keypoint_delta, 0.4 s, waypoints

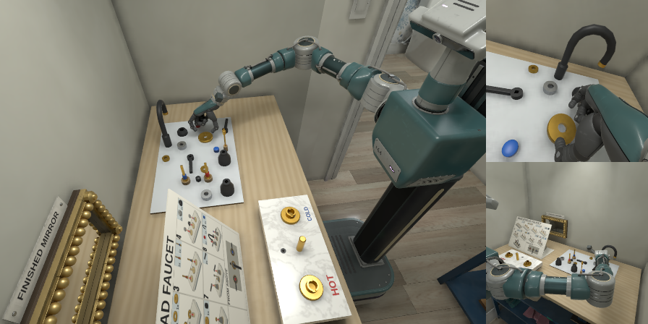R -175 669 787, -5 95 -31, -99 -1 15, 38, tips 15 11 114, 15 83 115, 6 44 74, -10 40 66, -22 39 59. Base. Camera 717, -2 74 68, 100 2 0

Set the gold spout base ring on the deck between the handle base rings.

R499535500498500500507501499t500500500i500500500m500500500l501500500 B500500500
